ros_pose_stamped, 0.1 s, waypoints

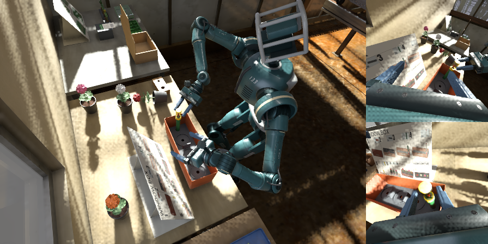R 472 89 190, 63 55 -55, 66 -75 0, 46. L 488 338 282, 64 -67 -37, -72 -70 3, 110. Base. Camera 578 788 1045, -11 -59 -80, -99 11 5
right_pose: {position: {x: 0.4722, y: 0.0894, z: 0.1901}, orientation: {x: -0.825, y: -0.309, z: -0.443, w: 0.167}}
right_gripper: {position: 0.0464}
left_pose: {position: {x: 0.4883, y: 0.3380, z: 0.2818}, orientation: {x: 0.766, y: -0.317, z: 0.511, w: 0.228}}
left_gripper: {position: 0.1100}
base: {forward: 0.0000, left: 0.0000, turn_left: 0.000}

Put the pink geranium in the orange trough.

right_pose: {position: {x: 0.4484, y: 0.0691, z: 0.2345}, orientation: {x: -0.828, y: -0.312, z: -0.436, w: 0.163}}
left_pose: {position: {x: 0.5243, y: 0.3242, z: 0.3281}, orientation: {x: 0.819, y: -0.319, z: 0.443, w: 0.180}}
base: {forward: -0.0004, left: 0.0000, turn_left: 0.001}
